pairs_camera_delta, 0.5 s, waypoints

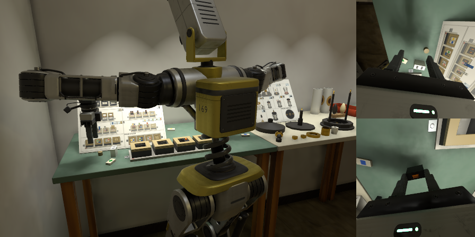R 204 30 1217, 1 97 26, -90 12 -42, 44. L -367 84 978, 2 97 26, -6 -26 96, 59. Base. Camera 429, -2 -97 -26

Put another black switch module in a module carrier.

R: position x=-85 y=-18 z=-62 rotation rx=+0.3 ry=+28.5 rz=+7.3 grip=-11 | L: position x=+0 y=+0 z=+0 | base forward=+0 left=+0 turn_left=+0.0
